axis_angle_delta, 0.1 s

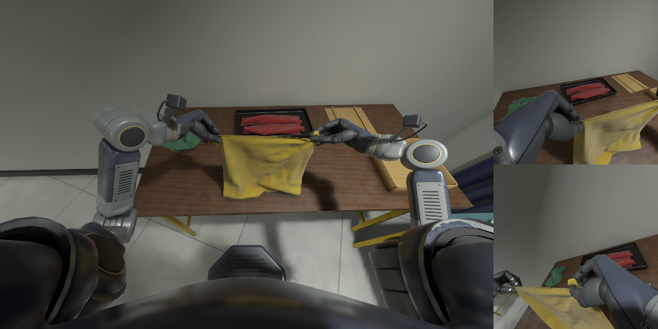R 435 -202 305, -1 93 -37, 100 1 0, 0, tips 15 45 122, 21 55 125, 4 54 125, -13 50 122, -27 52 109. L 433 85 305, 0 -62 -78, -100 0 0, 0, tips 14 -41 125, 22 -51 126, 3 -49 126, -13 -47 122, -28 -49 109. Base. Head 0 57. Camera 102 -1 674, 54 0 -84, 0 -100 0

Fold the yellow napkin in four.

right position: 1.8 0.1 -0.7; rotation: -0.71 -0.12 -0.70 0.1; thumb: 0.1 0.7 -0.2; index: 0.0 -0.6 -0.3; middle: 0.0 -0.1 -0.2; ring: 0.0 0.0 0.0; little: 0.0 0.0 0.0
left position: 1.8 0.1 -0.6; rotation: 0.98 -0.21 0.00 2.1; thumb: 0.2 -1.6 -0.6; index: -0.1 0.9 -0.3; middle: 0.1 0.5 -0.3; ring: 0.0 0.0 0.0; little: 0.0 -0.1 0.0
base: 0.0 0.0 0.0
